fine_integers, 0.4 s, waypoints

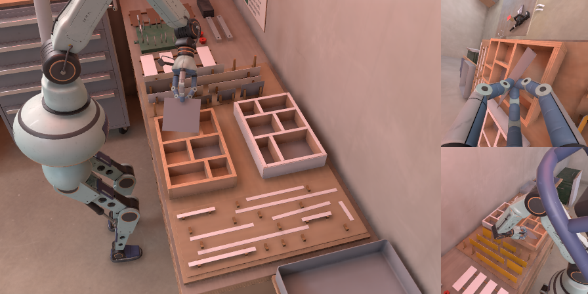R 354 -133 145, -25 -76 -60, 20 57 -80, 0, tips 0 -9 147, 7 4 146, -6 3 147. Base. Camera 206 -1271 1079, 17 68 -72, 97 -25 0
35382,-13317,14498,-4499,-26563,13284,0,0,-882,14692,671,363,14612,-588,330,14670,0,0,0

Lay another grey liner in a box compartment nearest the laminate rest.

34946,-13427,12982,-3441,-26159,14419,0,0,79,14221,-52,-414,14099,216,-558,14068,-8,-8,0
